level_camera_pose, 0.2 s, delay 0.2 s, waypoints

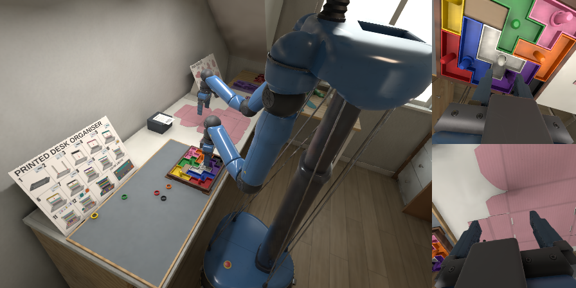R 10 729 1284, 0 100 0, 40 0 92, 94. L 54 785 871, 0 100 0, 23 0 97, 42. Base. Camera 869, 8 61 79, 99 -12 0
R502682571500600500540500592094 L514696468500600500523500597042 B500500500

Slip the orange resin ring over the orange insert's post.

L504696460500600500522500597042 B500501500
